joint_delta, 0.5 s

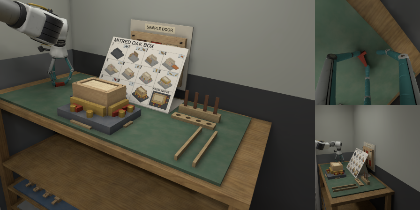R joints 68 6 -80 64 70 -75 45, 673 95 33, 6 20 -98, 97 20 10, 57, tips 0 -33 200, 35 20 199, -28 16 200. Torso joints 469. Base. Camera -173 -931 456, 82 42 -39, 48 -87 8

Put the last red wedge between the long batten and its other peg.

R524585495647507463483485t500504499i500500500m503495499 B500500500
